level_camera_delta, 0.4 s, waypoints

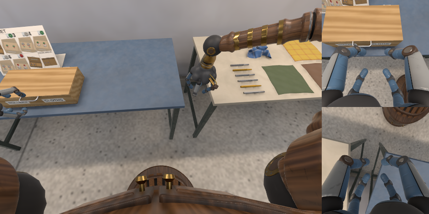R 217 646 516, 0 100 0, -89 0 45, 55, tips 0 -37 179, 37 0 179, 0 37 179, -37 0 179. L -708 571 368, -3 81 58, 68 -41 61, 79, tips 0 50 178, 49 0 179, 0 -49 179, -49 0 179. Base. Camera 794, 0 86 52, 100 0 0

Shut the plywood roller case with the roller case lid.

R500499500500500500499t500500500i500500500m500499500r501500500 L505494499498500501501t500500500i499500500m500500500r500500500 B500500500
